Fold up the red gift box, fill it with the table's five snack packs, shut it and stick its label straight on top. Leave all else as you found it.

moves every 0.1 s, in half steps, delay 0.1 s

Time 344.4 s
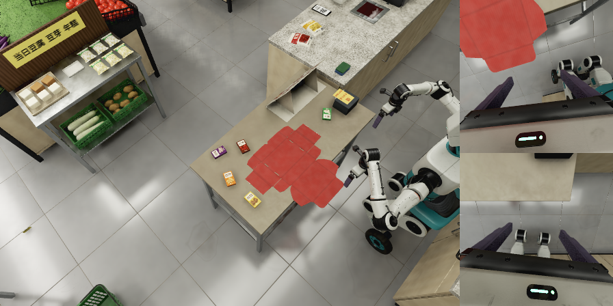C561 R702883500500600500581500559128e768843521 L644883408500600500581500559128e653843339

hold
R500496500 L500496500
R500486500e500486500 L500486500e500486500
R500474500e500472500 L500474500e500474500
R500462500e500464500 L500464500e500462500
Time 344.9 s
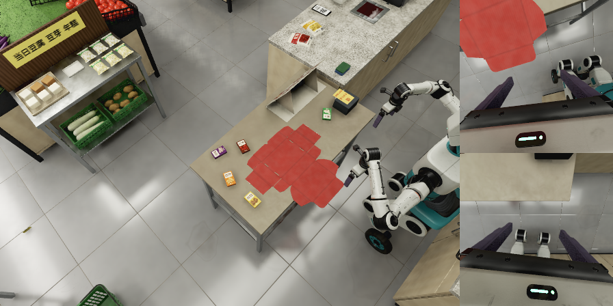C561 R702881500500600500581500559128e768842521 L644880408500600500581500559128e653842339

R500454500e500458498 L500454500e502452500
R500450500e500454498 L500450500e502450502
R500456500e500458498 L500456500e500456500
R500460500e500460500 L500460500e500460500
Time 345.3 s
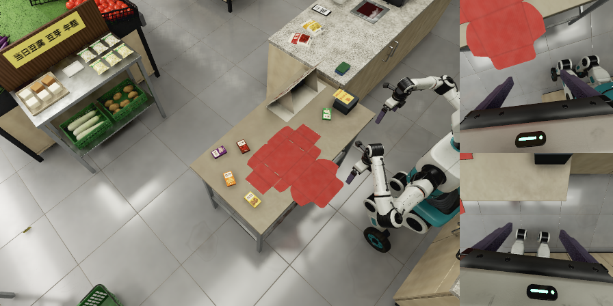C561 R702871500500600500581500559128e768833521 L644870408500600500581500559128e653832339

R500462500e500460500 L500460502e500460500
R500462500e500462500 L500462500e500462500
R500462500e500462500 L500462500e500462500
R500462500e500462500 L500462500e500462500
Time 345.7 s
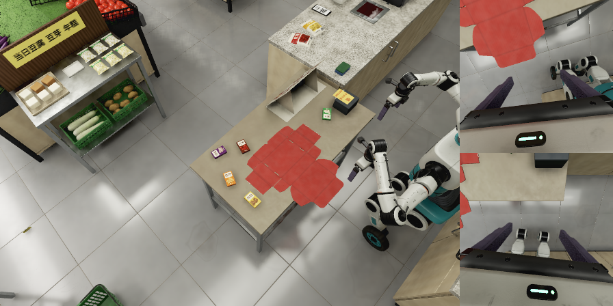C561 R702862500500600500581500559128e768824521 L644862408500600500581500559128e653823339

R500464500e500462500 L500464500e500464500
R500464500e500464500 L500466500e500466500
R500464500e500466500 L500466500e500466500
R500466500e500466500 L500466500e500466500
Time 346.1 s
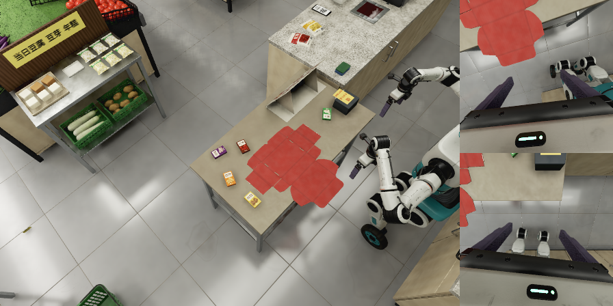C561 R702854500500600500581500559128e768816521 L644854408500600500581500559128e653815339

R500468500e500466502 L500468500e498466500
R500466500e500464502 L500466500e498466500
R500470500e500466502 L500468500e496470501
R500480500e500476502 L500478500e496480501
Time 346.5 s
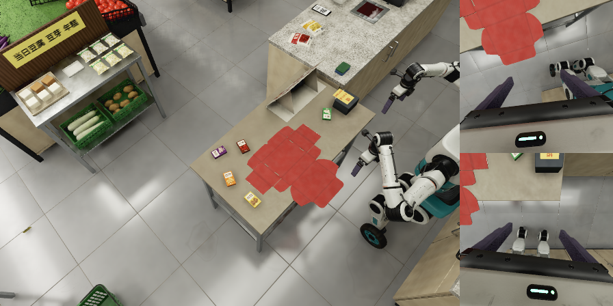C561 R702846499500600500581500559128e768808521 L644846408500600500581500559128e653807339

hold
hold
hold
hold
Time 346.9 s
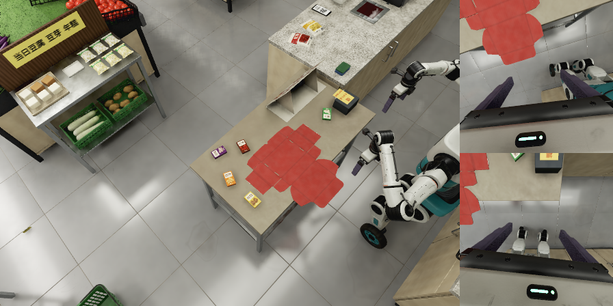C561 R702845500500600500581500559128e768805521 L644844408500600500581500559128e653805339

hold
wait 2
L502500500500502498500e511478495
L506500501498504498500e523456491
L508500500498502498500e531442491
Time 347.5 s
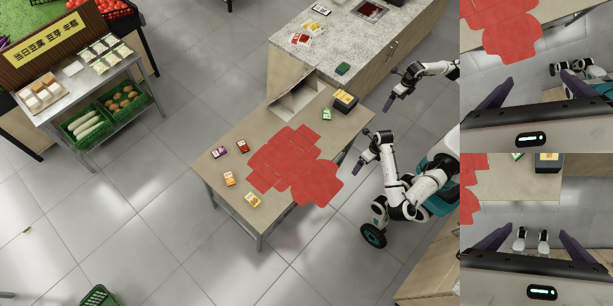C561 R702845499500600500581500559128e768805521 L644844408501600500581500558128e654803338

L506502501500502498500e539432493
L504502499500502498500e548424495
L502500500e551424501
L498498500502498500500e553428506
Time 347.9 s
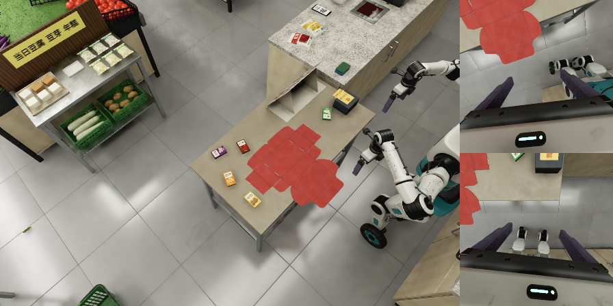C561 R702845499500600500581500559128e768805521 L646845408502600498582500557128e662788337

L494498501502496502500e551436509
L492498500503496503500e543450509
L494498499503498503500e530466507
L496498501e517482504
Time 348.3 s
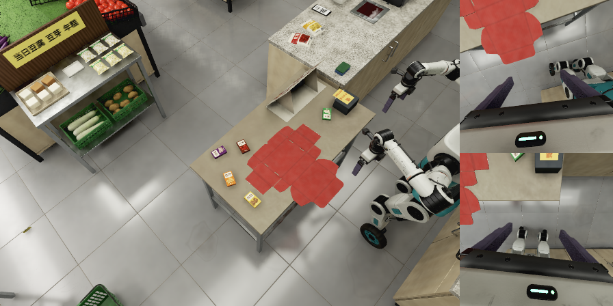C561 R702844500500600500581500559128e768805521 L644845408501600500581500559128e672774339

hold
hold
hold
R539486518500500502484e546476520 L500498500500500500460
R580474535498500502468e594452536 L500500500500500500460
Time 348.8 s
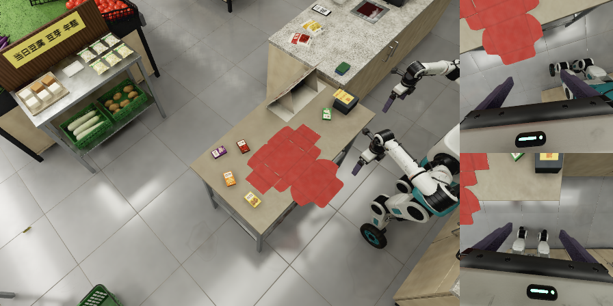C561 R702845499500600500581500559128e768805521 L644844408500600500581500559128e675772340

R598470541497500503500e614446533 L502498500500500500460
R595470540497500503462e616448521 L500498500500500502460
R593470538e613454511 L498500500500500500470
R593470540496500501484e608466504
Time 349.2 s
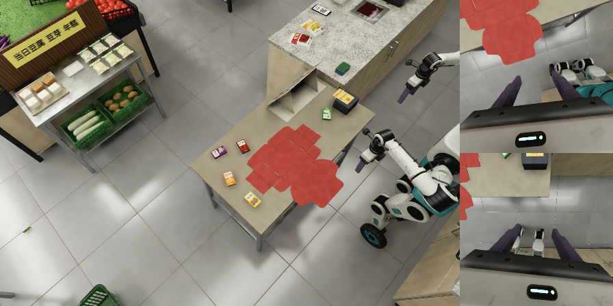C561 R721839508497600499581503559079e791794528 L644844408500600500581500559075e675772339

R593470540496500501500e603484501
R589474537498500500500e593488493
R554484522e555488491
R518494506 L500500498
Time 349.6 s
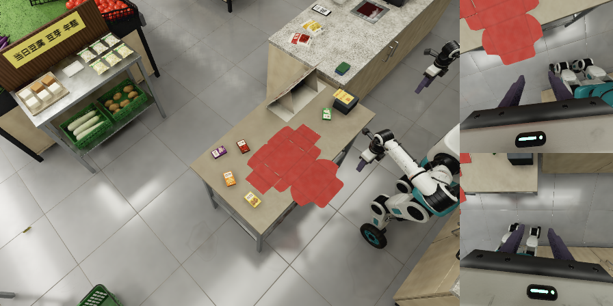C561 R741833516495600497581505559063e814789528 L644844408501600500581499559064e674772340

R500500500500500498500
R498500500
hold
R500500500 L500500500500498500500
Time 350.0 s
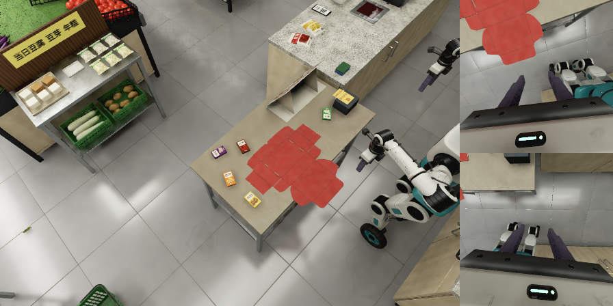C561 R743832517496600497580505559063e816789527 L644844408501600500581500559064e675772340

L500502500502498500500
L498502500506496499500e497514488
L498504500508494498500e494524481
L498506500509492496500e489532478
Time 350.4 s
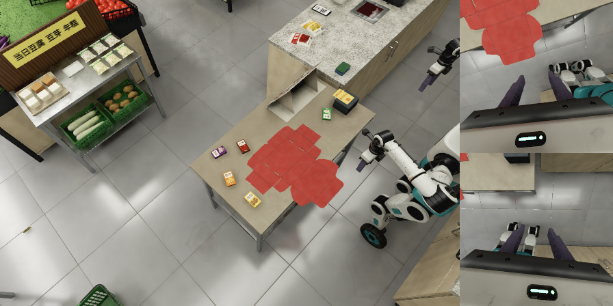C561 R743832517496600497580505559063e816789527 L644845408501600502580498560064e675773338

L499508504513490493500e486538476
L500510508515488493500e486544474
L501512512514488491500e482552475
L502514516516490490500e477560479
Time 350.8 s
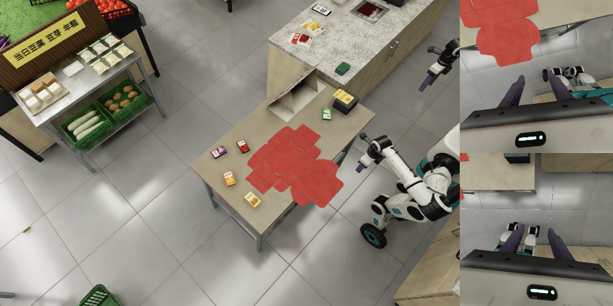C561 R743832517496600497580505559063e816789527 L644846409505599512575489565064e672782333

L503516524518490488500e473566481
L507516531518492488500e469568489
L509514539518494488500e465572498
L513512546515496486500e459572507
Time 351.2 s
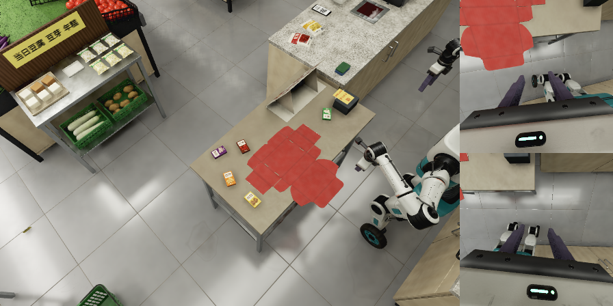C561 R743832517496600497580505559063e816789527 L645850414512596525568473568064e666796329

L516510554515498486500e455572518
L522506561513500487500e453564529
L525502566512504489500e451560538
L531496571510506491500e450550548
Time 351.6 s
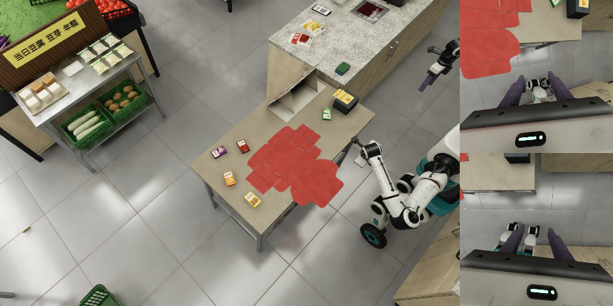C561 R743832517496600497580505559063e816789527 L648852426521591536563459565064e657811333

L533490572507508494500e450538561
L537486572504510499500e452528568
Re500500500 L538480569502510502500e455512574
L540478567501510506500e464498574
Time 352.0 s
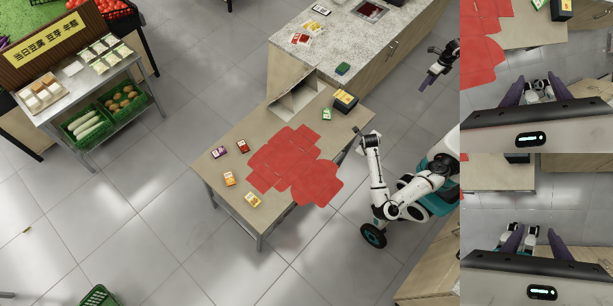C561 R743832517496600497580505559063e816789527 L655850442528588540565453559064e645820346

L541472564500510510500e467482581
L540472559497508513500e473466580
L536474549497506515500e482460574
L533474544498506519500e488456566
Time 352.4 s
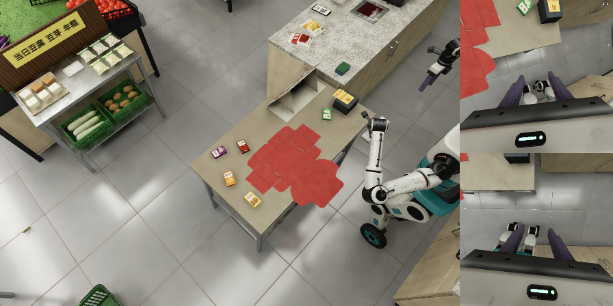C561 R743832517496600497580505559063e816789527 L664845455524590536572458555064e638817364

L529474536497504521500e495448561
L524474532497502521500e502442555
L519476529497500521500e507444548
L514478524497498521500e511444541
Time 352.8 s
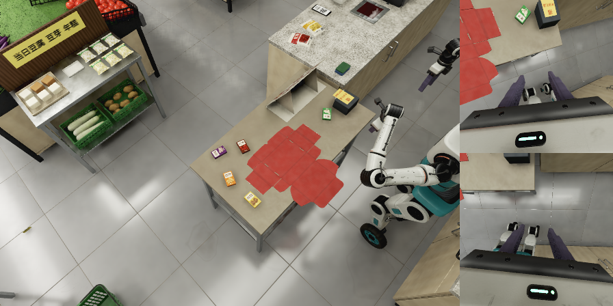C561 R743832517496600497580505559063e816789527 L671839464511594533579472554064e636805378

L510480518499498521500e516446533
L507480515499498521500e516452525
L505484511500498518500e517458521
L502486510499496515500e514466515
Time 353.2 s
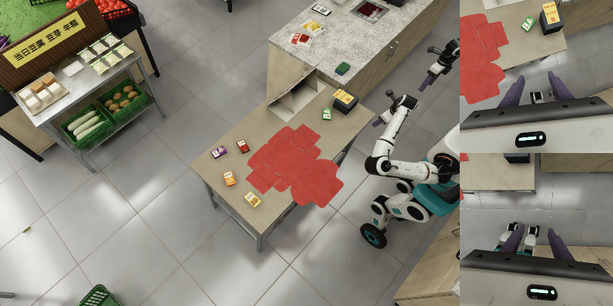C561 R743832517496600497580505559063e816789527 L673834468495595531582486555064e640793386

L499488506501496512500e513472511
L499492504500498508500e510480508
L500494502499500504500
L500496502500500502500
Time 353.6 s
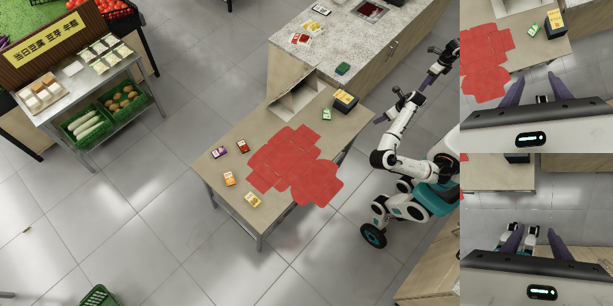C561 R743832517496600497580505559063e816789527 L673832470485594531582494558064e642787389

hold
hold
hold
B500500503
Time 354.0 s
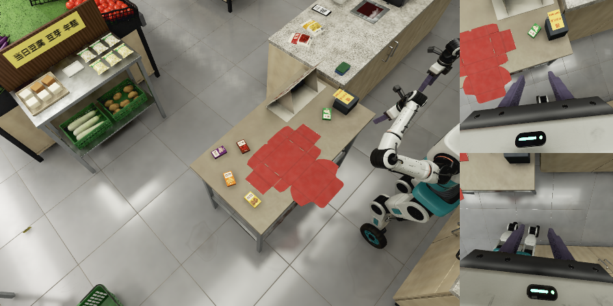C561 R743832517496600497580505559063e816789527 L673831470484594531582495558064e643787389

B500500509
B501500517
B501500526
R498500500 B502500534
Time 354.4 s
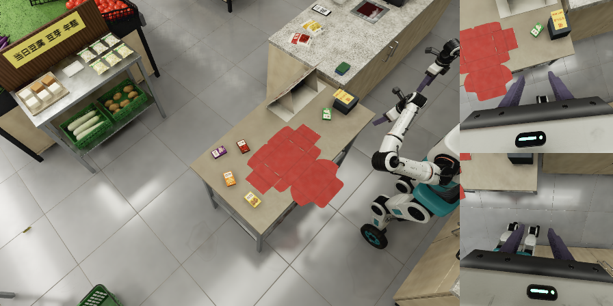C561 R739832516496600497578505562063e813789529 L671831466483594530579495560064e643787386

L500500498 B502500542
B502500549
R498500498 B502500555
L500500498 B503500561
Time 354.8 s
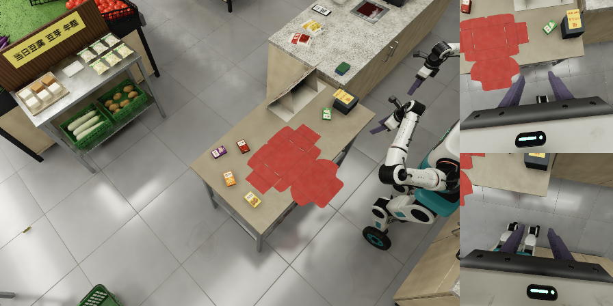C561 R724832512497600496569505572063e797789534 L664831453479594528571495571064e647787371

B503500566
B503500570
B503501574
B503501578
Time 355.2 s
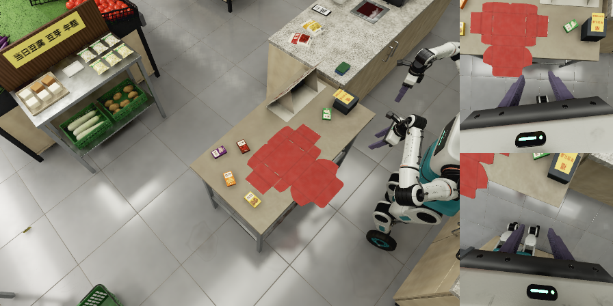C561 R703832502498600496553505585063e771789538 L657831432474594523554495584064e657787348

B504500580
L500500498 B504500581
L500500500 B504500581
B503500581
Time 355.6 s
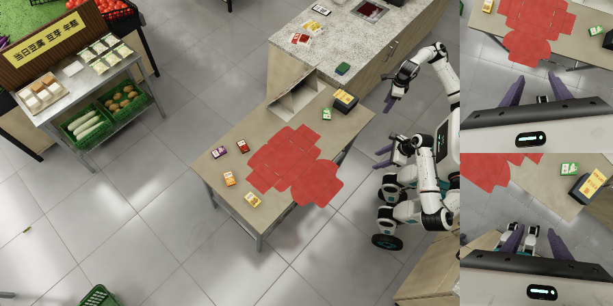C561 R682832484499600495530505595063e739789536 L654831405469594516532495595064e674787324

B503500579
B503501577
B503501574
B503500570
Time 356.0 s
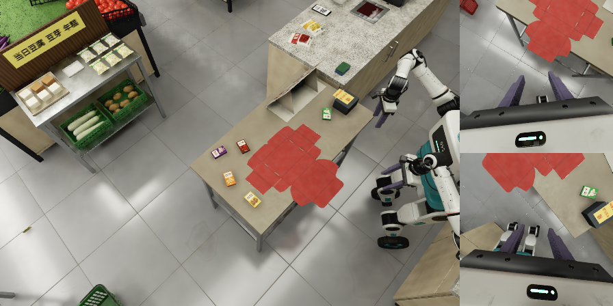C561 R666832462500600495506505600063e709789527 L658831379466594508509495599064e697787305

B503500565
B503500560
B503500554
B502500548
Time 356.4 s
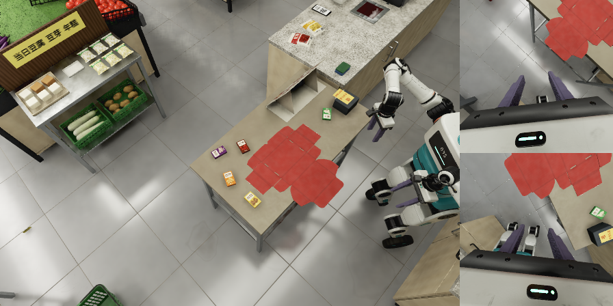C561 R657832443501600495487505599063e686789513 L666831359465594501489495599064e720787294

L500500502 B501500541
L500500502 B501500533
R500500502 B501500525
L498500500 B501500516
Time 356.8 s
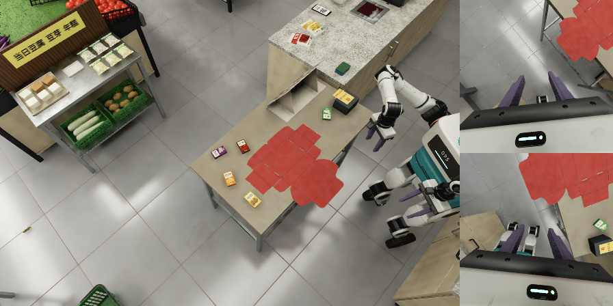C561 R654832430501600495475505597063e673789502 L672831348465594497477495597064e735787289

R500500502 L498500502 B501500508
L498500502
hold
hold
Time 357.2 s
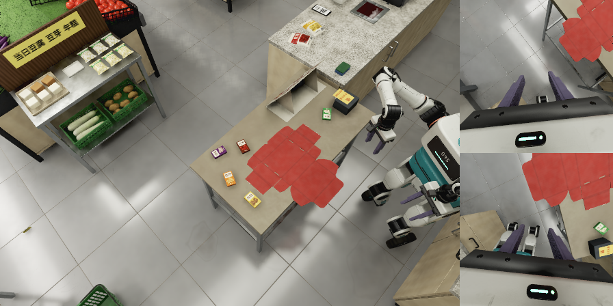C561 R654832428502600495473505596063e670789500 L673831346466594496475495597064e738787289

hold
hold
B505500504
B514500510
B524500517
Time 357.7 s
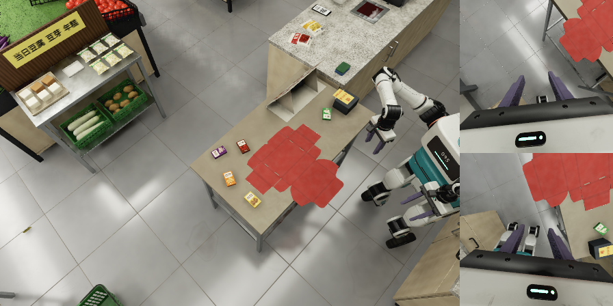C561 R653831427501600495472505596063e669789499 L673831345465594496474495597064e738787289

B532501524
B540501530
R500500498 B547501535
B554502539
